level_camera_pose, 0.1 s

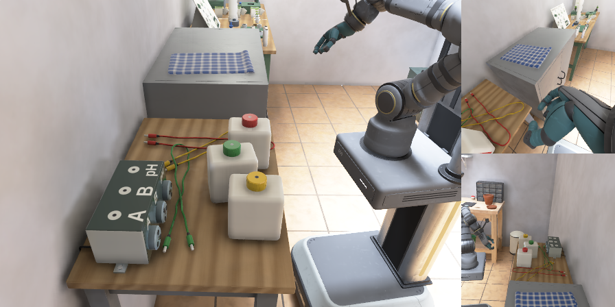R 260 332 1007, -61 66 -44, -19 42 89, 13, tips 14 22 91, 14 58 92, 5 37 62. Base. Camera 591, 0 57 82, 100 -1 0
R565583502439566456481542589013t500500500i500500500m500500500 B500500500

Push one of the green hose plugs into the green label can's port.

R563586495451566443465544582006t500507497i502487494m500500498
